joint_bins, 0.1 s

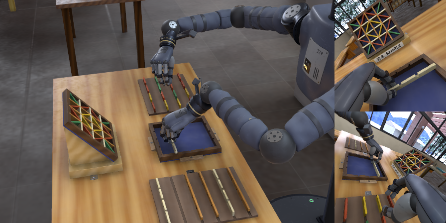R joints 51 68 -52 86 124 -60 -51, 540 -319 96, 0 34 -94, 57 77 28, 23, tips 15 28 124, 24 66 125, 6 67 125, -10 40 66, -22 39 59. L joints 66 16 -79 94 27 -79 80, 588 -32 33, 10 -12 -99, -99 -2 -10, 0, tips 15 -39 125, 24 -54 125, 8 -54 126, -10 -43 56, -22 -41 51. Torso joints 623. Base. Camera 832 1222 929, -16 -84 -53, -98 20 -3

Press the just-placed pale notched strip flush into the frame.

128 128 128 128 128 128 128 63 128 128 128 128 128 128 128 128 128 128 128 128 128 128 128 128 128 128 128 128 128 128 1 128 132 129 128 126 129 129 125 129 128 128 128 128 128 128 128 128 128 128
